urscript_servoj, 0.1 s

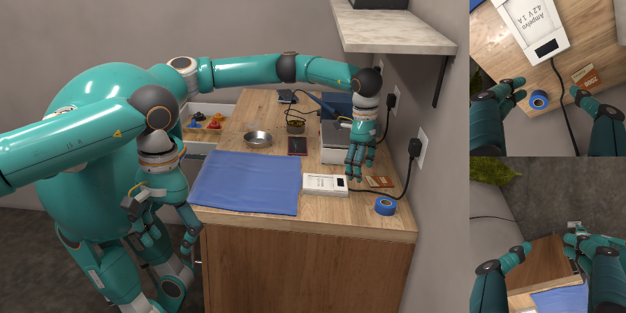R joints 91 101 -46 121 113 -101 -131, 379 -336 318, 0 -1 -100, -100 1 0, 50, tips 0 -34 145, 12 33 146, -12 33 146. L joints 105 54 -68 72 -91 92 114, 627 204 227, 10 -1 -100, 28 96 2, 67, tips 0 43 146, 12 -42 147, -12 -41 147. Torso joints 423. Base. Camera 701 -760 757, -37 80 -47, 91 41 -1
servoj([1.5948, 1.7562, -0.7962, 2.1085, 1.9720, -1.7683, -2.2841]) # right
rq_move(154) # right
set_thumb([0.000, -0.034, 0.145]) # right
set_index([0.012, 0.033, 0.146]) # right
set_middle([-0.012, 0.033, 0.146]) # right
servoj([1.8331, 0.9499, -1.1877, 1.2550, -1.5872, 1.6005, 1.9971]) # left
rq_move(119) # left
set_thumb([0.000, 0.043, 0.146]) # left
set_index([0.012, -0.042, 0.147]) # left
set_middle([-0.012, -0.041, 0.147]) # left
set_torso([0.423])
set_base([0.000, 0.000, 0.0000])

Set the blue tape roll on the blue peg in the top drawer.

servoj([1.5946, 1.7571, -0.7959, 2.1085, 1.9729, -1.7674, -2.2846]) # right
rq_move(153) # right
servoj([1.8406, 0.8418, -1.1865, 1.0898, -1.6395, 1.5058, 1.9472]) # left
rq_move(118) # left
set_middle([-0.012, -0.042, 0.147]) # left
